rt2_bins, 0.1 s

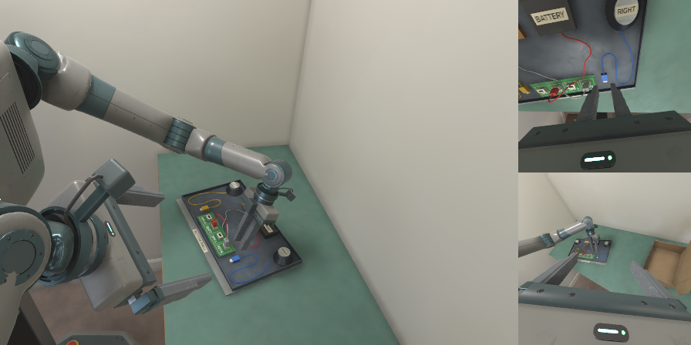R 460 -198 541, 41 64 -65, 55 -74 -38, 128. L 572 200 91, -35 -17 -92, 44 -90 0, 29. Base. Camera 535 -546 929, 8 79 -60, 100 -4 8

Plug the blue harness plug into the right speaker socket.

0 128 128 128 128 128 128 0 128 128 121 123 138 128 197 128 128 128
